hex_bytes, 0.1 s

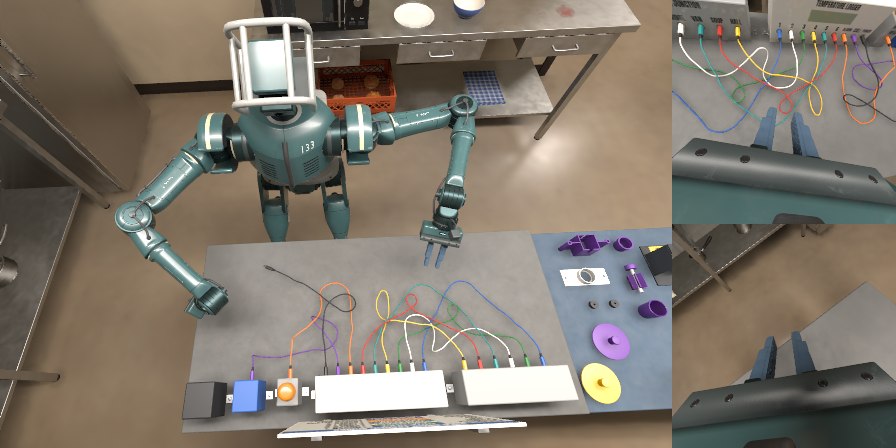R -476 1073 285, -59 76 26, 40 0 91, 22. L 267 976 358, -16 76 -64, -97 -1 24, 22. Base. Camera 1159, -2 89 45, 100 2 0

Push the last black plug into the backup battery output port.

800800800800800800CB9800800800800800800CB57E486A800
